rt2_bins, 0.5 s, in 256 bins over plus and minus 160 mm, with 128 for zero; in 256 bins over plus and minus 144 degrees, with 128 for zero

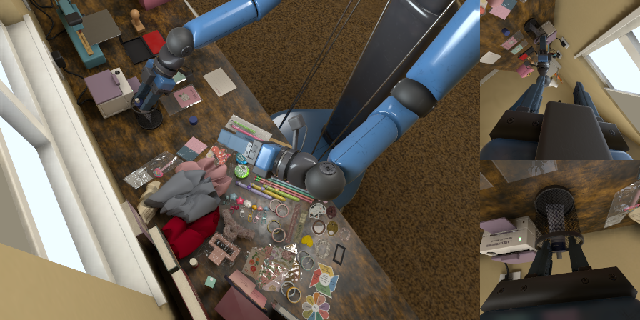R 674 -229 851, 64 -1 -76, 2 100 0, 32. L 568 102 1049, 40 -88 -26, 64 6 77, 56. Camera 770 406 1708, -26 -34 -90, -85 52 5

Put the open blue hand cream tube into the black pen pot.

0 126 128 140 128 128 128 167 128 128 128 128 128 128 102
